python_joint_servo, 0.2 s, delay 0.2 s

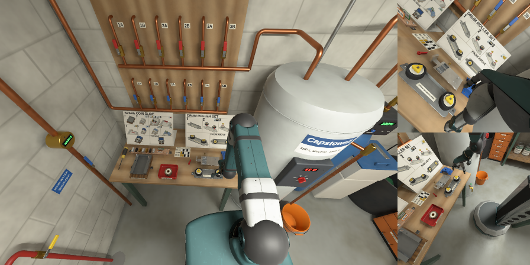R joints 6 74 112 -44 0, 507 -28 132, 1 0 -100, 100 -10 1, 60, tips 15 -4 125, 15 98 125, 6 44 74. Torso joints 936. Camera 18 166 1106, 66 -6 -75, -9 -100 0
arm.servo_j([0.096, 1.296, 1.962, -0.771, 0.000])
arm.gripper.move(0.060)
arm.move_thumb(0.015, -0.004, 0.125)
arm.move_index(0.015, 0.098, 0.125)
arm.move_middle(0.006, 0.044, 0.074)
torso.move(0.936)

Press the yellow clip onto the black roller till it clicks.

arm.servo_j([0.090, 1.197, 2.225, -0.927, 0.001])
arm.move_thumb(0.015, -0.005, 0.124)
arm.move_index(0.015, 0.099, 0.125)
